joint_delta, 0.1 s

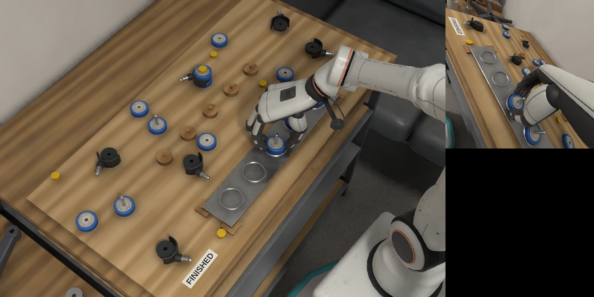R joints 22 -6 132 35 52 -107, 484 -36 53, 0 0 -100, 79 62 0, 42, tips 21 34 177, 34 97 178, 9 98 178, -14 60 79, -31 59 72. Torso joints 379. Base. Camera 5 650 1190, 40 -41 -82, -72 -69 -1

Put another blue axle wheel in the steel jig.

R500501499499502498486t500503500i500498499m500498499r500500500l501500500
